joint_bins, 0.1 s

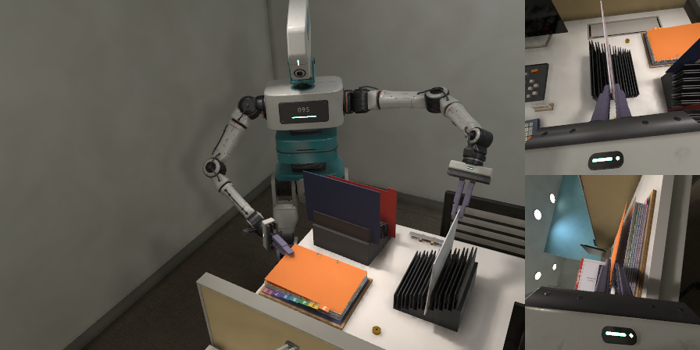R joints 35 35 -80 78 76 31 62, 587 -63 813, 80 60 -3, 1 -7 -100, 9. L joints 109 66 -119 59 -49 57 -46, 613 505 1000, 53 -32 -79, -46 -88 5, 11. Torso joints 369. Base. Camera 1846 84 1891, -86 -14 -50, -11 99 -11

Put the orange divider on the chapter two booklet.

128 128 128 128 128 128 128 31 128 128 128 128 128 127 128 1 128 128 128 128
